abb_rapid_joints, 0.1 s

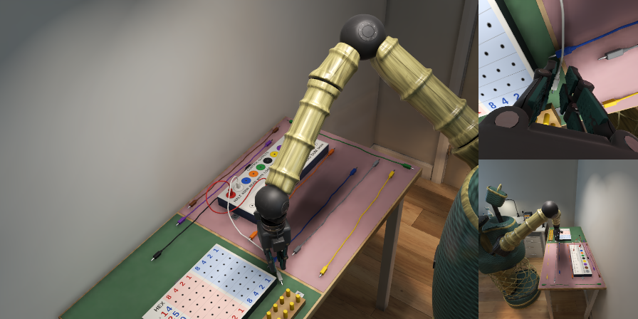R joints 128 11 50 113 -59 -52 -51, 603 83 53, 0 0 -100, -79 -62 0, 17. Torso joints 520. Base. Camera 189 974 1270, 37 -67 -65, -90 -42 -9
MoveAbsJ [128.1,10.9,50.3,113.0,-59.5,-51.8,-50.6], vmax, fine, tool0;
g_MoveTo 17.0;
Set_torso [520.0];
Set_base [0.0,0.0,0.0];

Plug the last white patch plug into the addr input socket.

MoveAbsJ [126.9,10.3,49.6,112.9,-60.9,-50.3,-50.7], vmax, fine, tool0;
g_MoveTo 16.5;
Set_torso [520.8];
